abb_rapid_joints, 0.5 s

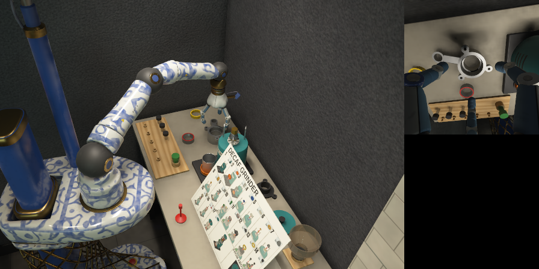R joints -63 67 -44 53 41 73 139, 496 442 922, 1 -2 -100, -35 -94 1, 97, tips 0 -56 146, 49 28 146, -49 29 147. Torso joints 577. Base. Camera 330 -799 1957, 6 74 -67, 100 -6 2
MoveAbsJ [-63.3,67.1,-43.5,52.9,40.6,72.8,138.6], vmax, fine, tool0;
g_MoveTo 97.4;
Set_thumb [0.0,-56.5,146.3];
Set_index [49.3,28.3,146.3];
Set_middle [-49.0,28.6,146.5];
Set_torso [576.8];
Set_base [0.0,0.0,0.0];

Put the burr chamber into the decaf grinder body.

MoveAbsJ [-63.3,69.6,-42.1,54.4,41.4,68.3,137.9], vmax, fine, tool0;
g_MoveTo 97.9;
Set_thumb [0.0,-56.6,146.3];
Set_index [49.7,28.4,146.3];
Set_middle [-49.3,28.9,146.5];
Set_base [0.0,0.2,0.0];
